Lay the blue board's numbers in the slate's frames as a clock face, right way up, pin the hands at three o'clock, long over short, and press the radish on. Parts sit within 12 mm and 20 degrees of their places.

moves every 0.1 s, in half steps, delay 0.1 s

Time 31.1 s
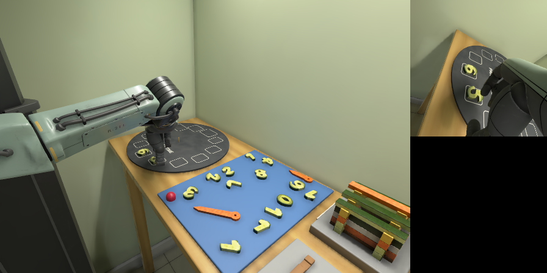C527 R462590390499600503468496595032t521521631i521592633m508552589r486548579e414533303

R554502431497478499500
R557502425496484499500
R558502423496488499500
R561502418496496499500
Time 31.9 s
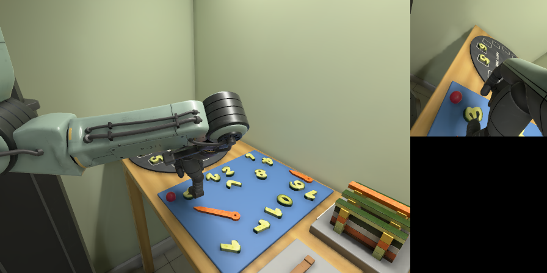C527 R486591359499600504454496588032t521521631i521592633m508552589r486548579e422535318

R567504407494536500500
R569506406494544502500
R567514411496550501500
R561520418496554499500
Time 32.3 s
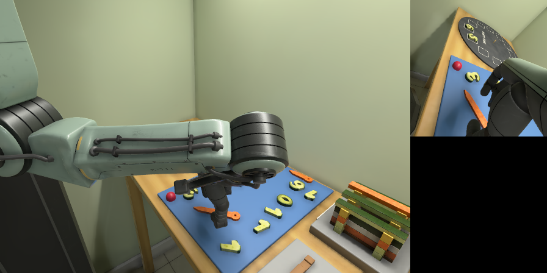C527 R503591337499600504479496598032t521521631i521592633m508552589r486548579e430536320

R544522438496544499500
R526520464496528499500
R513512483496514499500
hold
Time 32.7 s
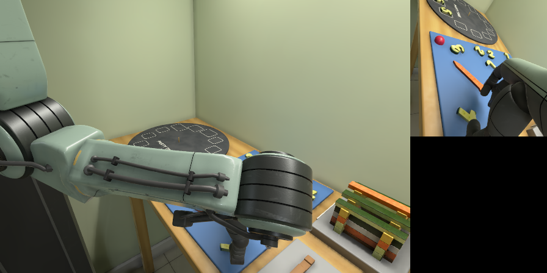C527 R512595323500600504510496599032t521521631i521592633m508552589r486548579e433536319

R502502499
hold
Rt500502498i500499498
R498502501t501505497i501495497
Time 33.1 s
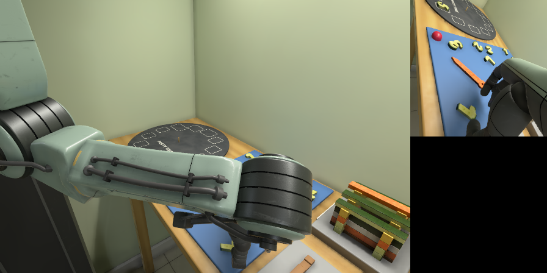C527 R513596323501600503512497599032t521521631i521592633m508552589r486548579e434536319

R499506503498502501500
R499512503i501496499
R497516503t500502500i500496500
R496522501t500502500i500496500
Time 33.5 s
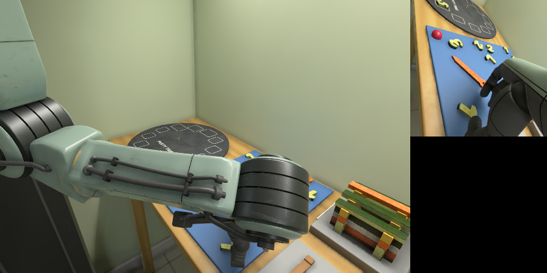C527 R513597323500600502513498599025t522526628i522587630m508552589r486548579e433536319

R498524501t500504500i500497500
R500522500t500501500
R502516499t500502499i500497499m500500497r500500497
R502508499t500501500i500499500m500500501r500500501
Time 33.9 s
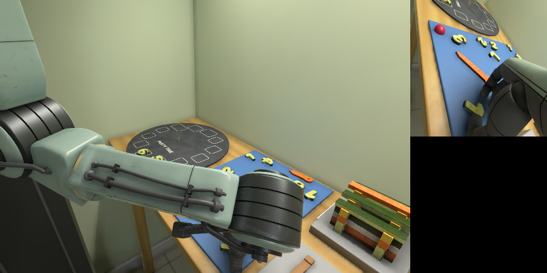C527 R512602323500600502513498599020t522529629i523583630m508552589r486548579e433536319

R500504500500502500500i500499500m500500501r500500501
Rt500502500i500498500m500500498r500500499
Rr500500496
Ri500497500m500500496
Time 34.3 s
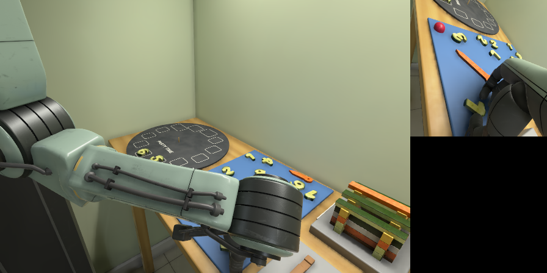C527 R513603323500600502514498599017t522530628i523581630m508552589r486548579e433536319

R498504501t500502500m500500496r500500497
Ri500498500m500500496r500500497
Rt500502500i500498500m500500496r500501497
Rm500501497
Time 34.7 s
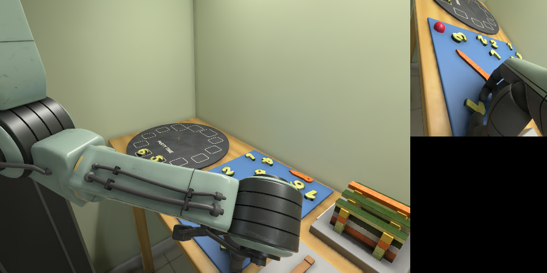C527 R513603323500600502514498599014t522532628i523578629m508552583r486548574e433536319

hold
Rt500501500i500498500r500501499
hold
Rt500501501
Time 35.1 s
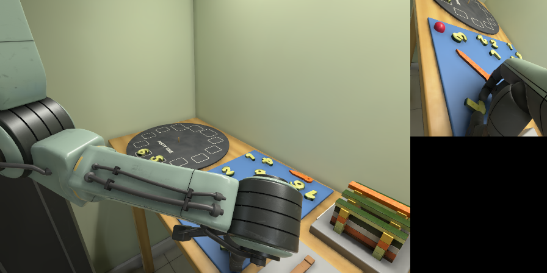C527 R513603323500600502514498599012t522534627i524576629m508553580r486550572e433536319

Rt500501501i500499501
Rt500501501
Rt500502500i500498500
hold
Ri500498500
hold
R500498500
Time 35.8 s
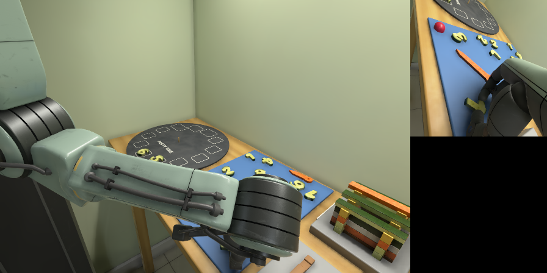C527 R513603323500600502514498599009t522536628i524575629m508553580r486550572e433536319

R500492500
R500484500t500501500i500498500
R498476501m500500501
R500468500r500500501
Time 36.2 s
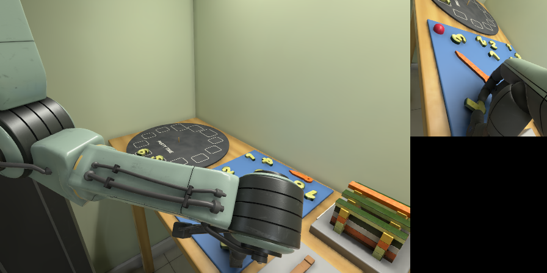C527 R513602323500600502514498599008t522536628i524574630m508553580r486550572e433536319

R500464500i500498499
R500476500t500502499m500500501
R500492500
hold
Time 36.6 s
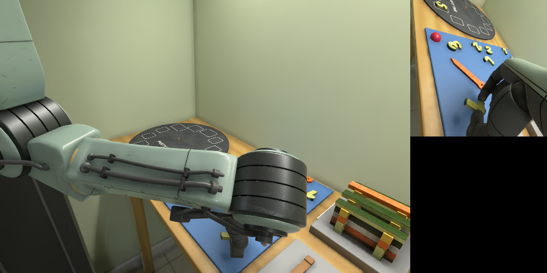C527 R513595323501600502514498599008t522536628i524574630m508553581r486550572e432536320

hold
R498490524500496500500
R495482554499492498500
R493482585501486496500
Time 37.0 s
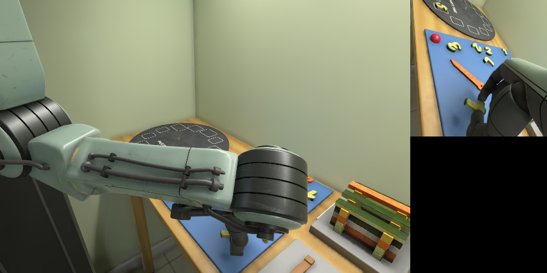C527 R512594325500600502513498599008t522537628i524574630m508553582r486550572e432536320

R490488607501484496500
R489494616501482496500
R491496615502482495500t500502500i500497499
R491498615504484494500
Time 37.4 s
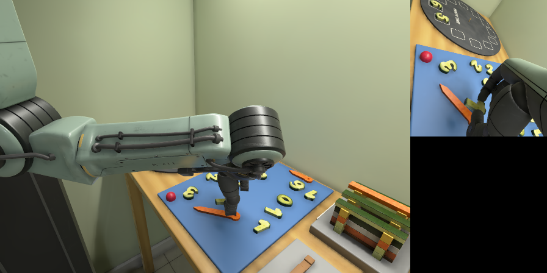C527 R511591347503600501501499600008t522537628i524574630m508553582r486550573e428536320

R491500615504482494500m500500499
R490500618502482495500t500503499r500500499
R490500624504482494500
R490500626504482494500
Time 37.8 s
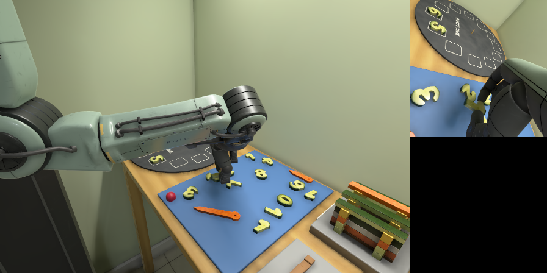C527 R509591372506600501487499599008t522536629i524574630m508553581r486550572e431536319

R490500624504482494500
R492500623504480494500
R492500623505480496500
R490498626505482496500
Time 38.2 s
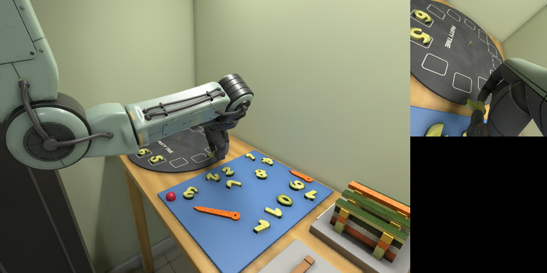C527 R507591400510599503473499596008t522537628i524574630m508553581r486550572e441535325

R490498626504482494500
R492500625504480494500
R492500625505480496500
R492502623505482496500
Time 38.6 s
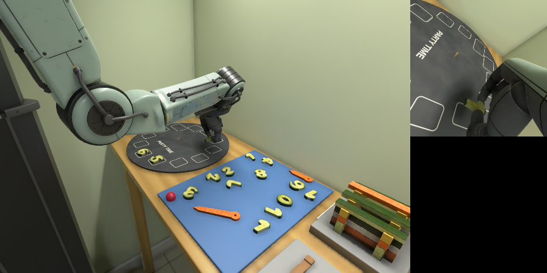C527 R505591424513599506461499592008t522537628i524574630m508553581r486550572e452532339

R491504622507482496500
R492510606505484496500
R496518586505486496500
R497522571505488496500
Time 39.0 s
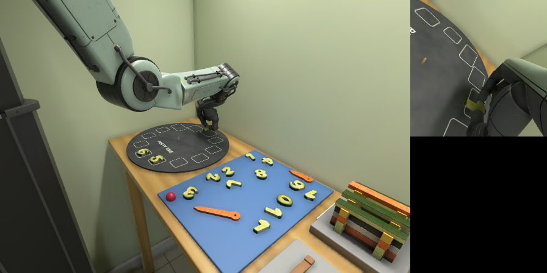C527 R502593454514598510447499585008t522537628i524574630m508553581r486550572e462524357

R497524552503492497500
R499522534
R500522517502498499500
R502522506
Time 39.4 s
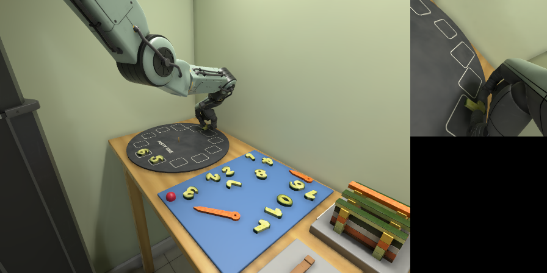C527 R502598466515598513442498582008t522537628i524574630m508553581r486550572e468515370

R502516499t501502500
R502510499
Rm500500501r500500501
Rt500502499
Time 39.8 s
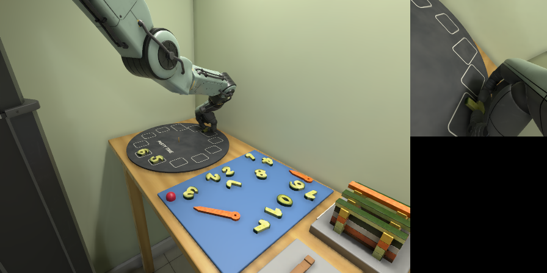C527 R502602467515598513442498581008t522536629i524574630m508553581r486550572e469513372

hold
R499500498
hold
hold
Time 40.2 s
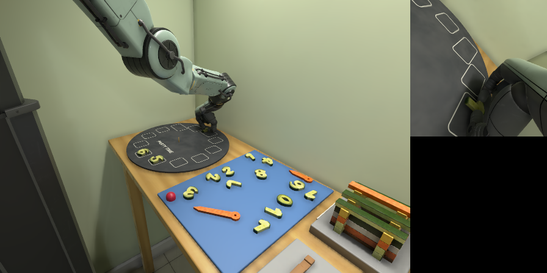C527 R502602467515598514442498581008t522536629i524574630m508553581r486550572e469513372

R500500500t500501500i500499500
R500502500t500499500i500501500
hold
R500500500t500499500i500501500
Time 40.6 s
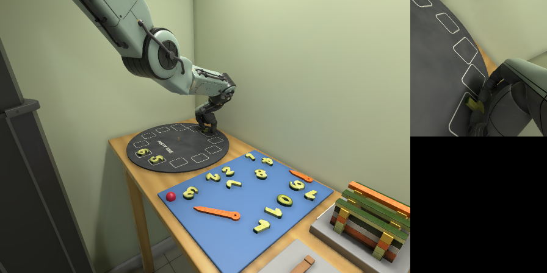C527 R502602467515598514442498581009t522536629i524574630m508553582r486550572e469513372

R500496500t500499500i500502500
R500494500t500497500i499503500
R500490500t500494500i499507500m500500502r500499501
R500484500t500491502i499509500m500499505r500499504
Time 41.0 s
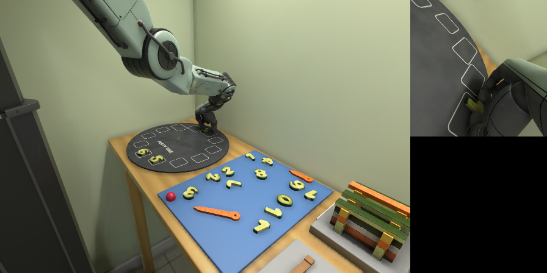C527 R502602467515598514442498581012t522534629i524576630m508553582r486550572e469513372

R500478500t500490501i499511500m500499506r500499505
R499474498t499492502i499509502m500500505r500499505
R505472484500510500500t499496500
R511472464499524503500r500500502
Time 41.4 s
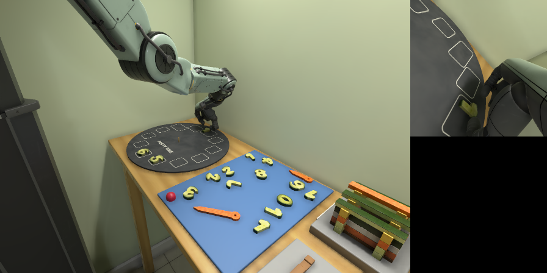C527 R502597467516598514442498581029t522522630i522589631m508552588r486549578e468515370

R515478446499534503500m500500501
R520486434499544503500
R521490427499548503500
R525494419499554503500
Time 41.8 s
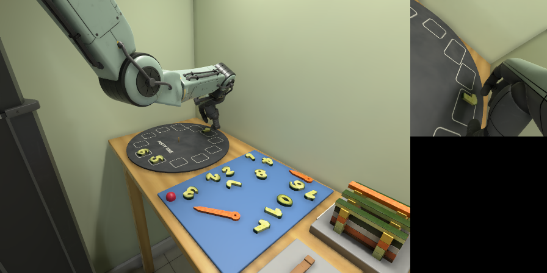C527 R505592456517598509464498593031t521521630i522591632m508553589r486549580e460525356

R531498405499566504500
R535500393499574504500
R536500388499574504500
R536500390499574504500
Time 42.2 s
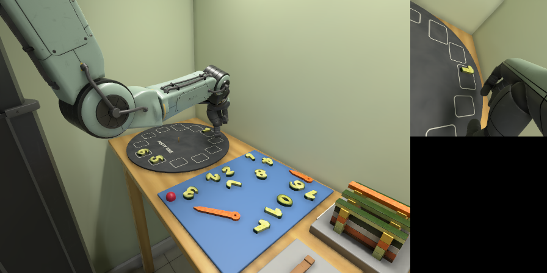C527 R511591435515599501511497599031t521521630i522591632m508553589r486549580e449533338

R536502390499574504500
R536502388501576504500
R537502386501578504500
R538500383503578501500
